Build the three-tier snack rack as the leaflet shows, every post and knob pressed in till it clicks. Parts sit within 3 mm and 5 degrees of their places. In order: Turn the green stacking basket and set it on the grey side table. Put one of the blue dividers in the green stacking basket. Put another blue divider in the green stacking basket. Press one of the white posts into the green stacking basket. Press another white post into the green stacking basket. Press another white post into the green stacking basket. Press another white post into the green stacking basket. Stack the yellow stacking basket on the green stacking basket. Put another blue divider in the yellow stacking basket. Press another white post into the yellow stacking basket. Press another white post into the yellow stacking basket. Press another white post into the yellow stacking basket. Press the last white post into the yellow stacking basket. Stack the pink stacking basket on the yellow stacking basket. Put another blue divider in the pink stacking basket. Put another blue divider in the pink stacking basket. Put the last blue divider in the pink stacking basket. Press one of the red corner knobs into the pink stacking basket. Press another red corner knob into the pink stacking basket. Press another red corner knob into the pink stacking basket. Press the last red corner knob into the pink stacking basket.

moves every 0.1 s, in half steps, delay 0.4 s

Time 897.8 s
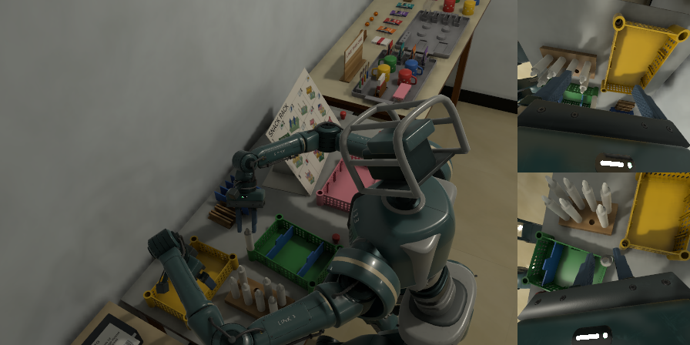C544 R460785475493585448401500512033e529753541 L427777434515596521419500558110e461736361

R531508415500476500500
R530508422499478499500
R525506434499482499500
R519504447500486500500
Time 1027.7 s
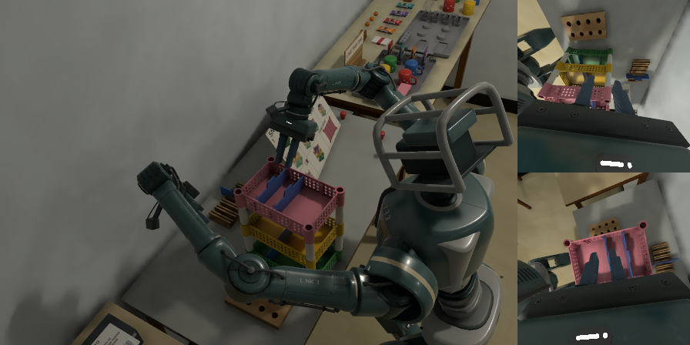C544 R492714473469586461421499562020e560700539 L438730448528593525436499577034e471707385

L500494500
hold
hold
hold
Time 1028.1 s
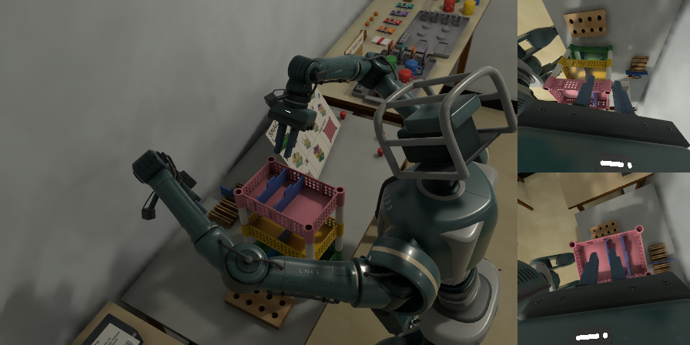C544 R492706473469586461421499562020e560691539 L438722448528593524436499577034e471699385

hold
R500498500 B504500500
B515500500
B530500500
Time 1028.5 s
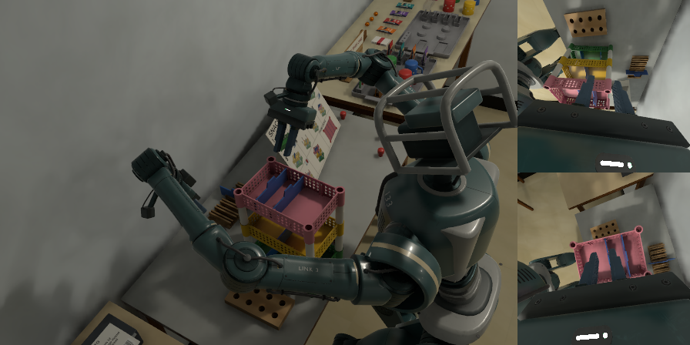C544 R491705473469586461421499562020e560690540 L438721448528593524436499577034e471697384

B540500500
B540500500
B530500500
B513500500
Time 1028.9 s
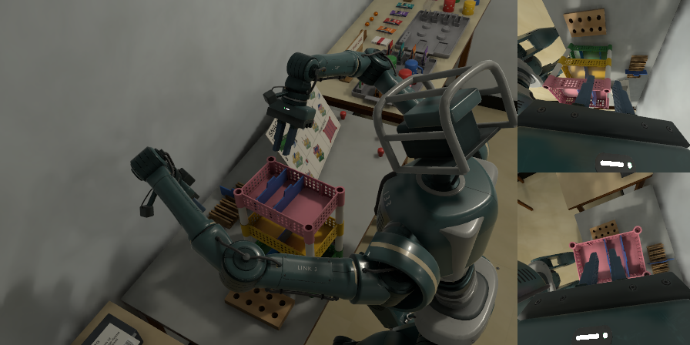C544 R490704474468586461421499562020e558690541 L437721449528593525436499577034e469697386

L506496497
hold
hold
hold
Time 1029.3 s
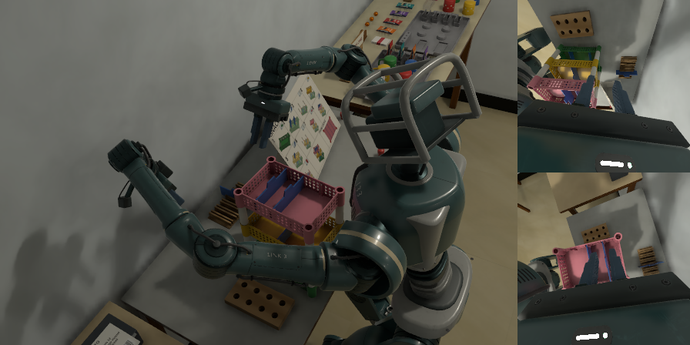C544 R475705483469586460421500562020e545690549 L422722458529593524436500577034e455697394

hold
hold
R491524516501512499500
R479552532503524497500
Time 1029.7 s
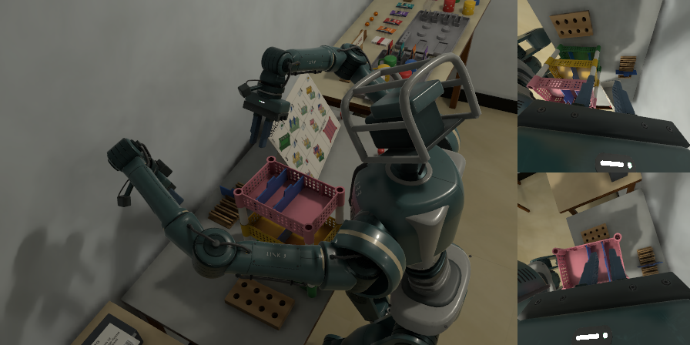C544 R476705482469586461421499562020e544690549 L422721458528593525436499577034e455697394

R474570544504530496500
R472576548504534496500
R471578549504536496500
R470580551504536496500
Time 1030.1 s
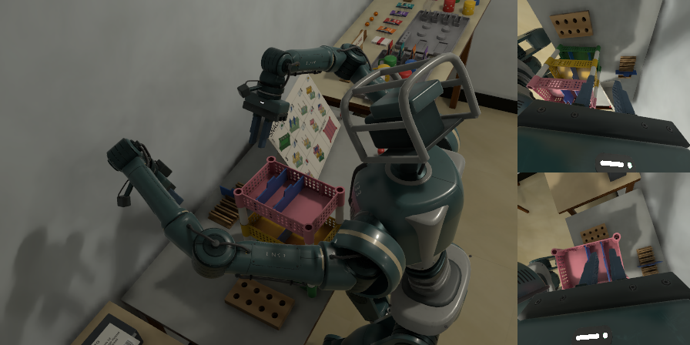C544 R475707484467587462423499564020e545690550 L422721458528593525436499577034e455697394

R471580549503536494500
R473580551503536494500
R473580551503536494500
R471580549503536494500
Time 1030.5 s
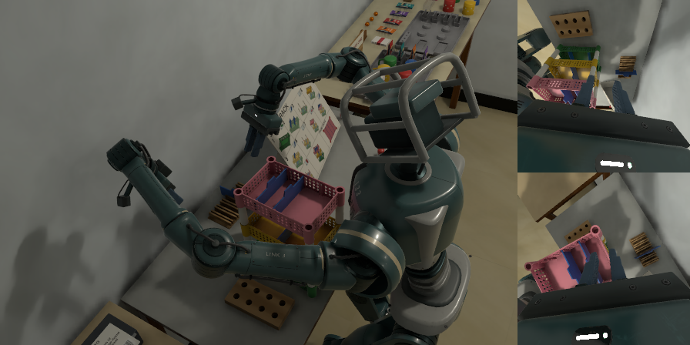C544 R469723494463589473442500581020e547696554 L422721458528593525436499577034e455697394

R471580549503536494500
R474578549501536496500e487522496
R474578549500536494500e486524495
R474580549500536494500e483528492
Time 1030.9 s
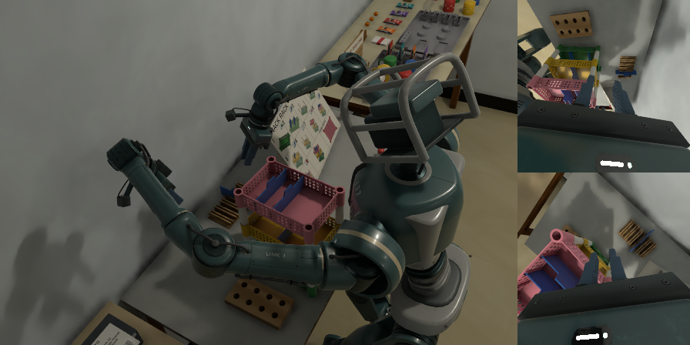C544 R463741505461591486466500594020e546701555 L422721458528593525436499577034e455697394

R474580549500536494500
R474580549500536494500
R474578549500536494500
R474580547500536494500
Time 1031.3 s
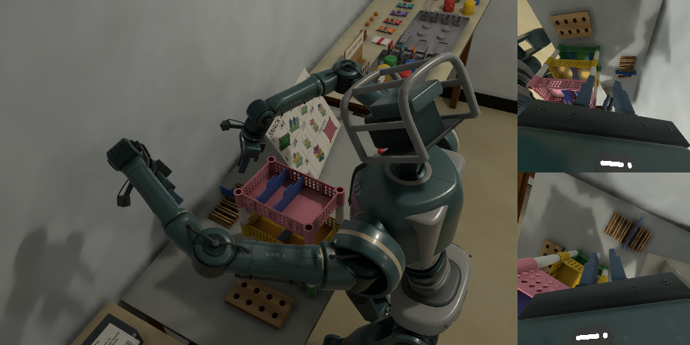C544 R457758516463593497493500600020e544707555 L422721458528593525436499577034e455697394

R474580547500536494500
R475578548498534493500
R477574546497532494500
R478570542498532496500
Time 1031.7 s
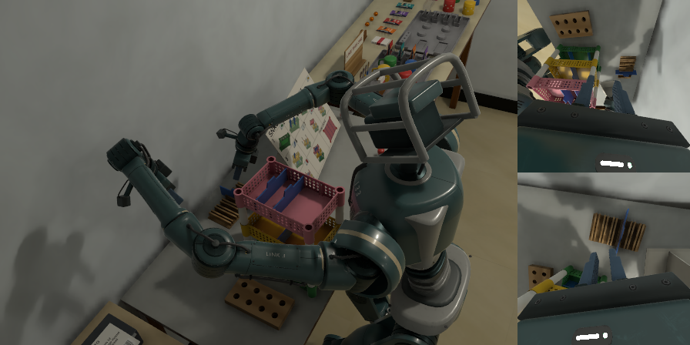C544 R451776527468595506520500598020e539715552 L422721458528593525436499577034e455697394

R482556532500526497500
R487542523499518499500
R494522513499510499500
hold
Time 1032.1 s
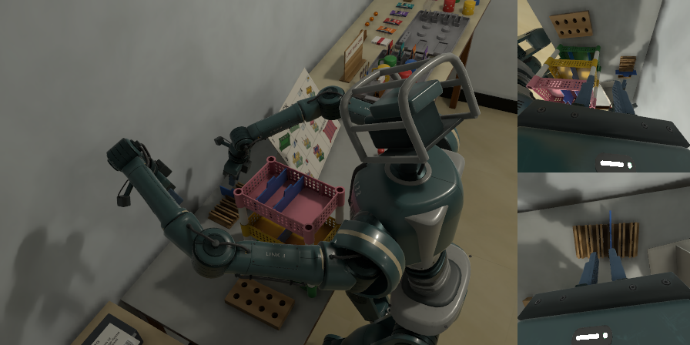C544 R446794538475596512545500589020e532724546 L422721458528593524436499577034e455697394

hold
hold
hold
hold
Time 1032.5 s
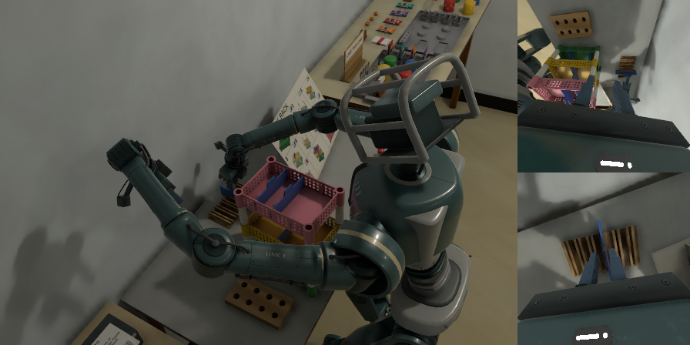C544 R443803543479597515557500582020e528731539 L422721458528593524436499577034e455697394

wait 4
R499520499500500503500
R499542499
R500550500
R500546500
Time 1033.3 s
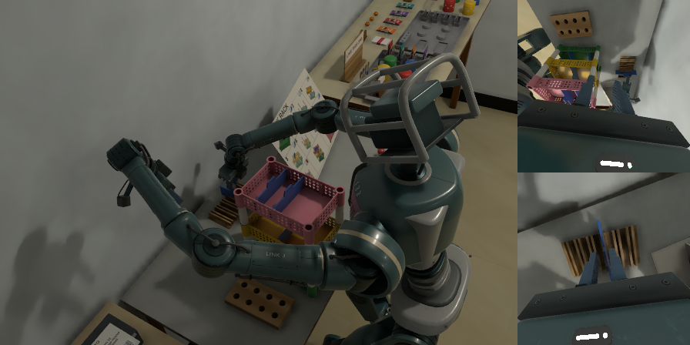C544 R443803543479597515557500582020e528731539 L422721458528593525436499577034e455697394

R500536500
R500526500
R500514500
hold
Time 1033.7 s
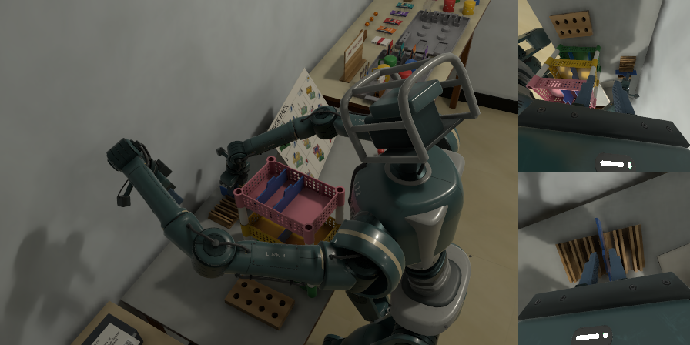C544 R443811543478596515557501582020e527735538 L422721458528593524436499577034e455697394

hold
R500498500500500500480
hold
hold
